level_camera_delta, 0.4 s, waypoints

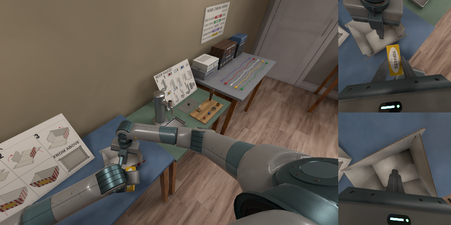R -245 772 410, -20 98 -6, 98 20 -8, 0. L -180 692 281, -3 93 37, 100 0 9, 43. Base. Camera 786, 0 69 72, 100 0 0

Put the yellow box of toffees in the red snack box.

R500503498499500500500 L491499516500500500490 B500500500
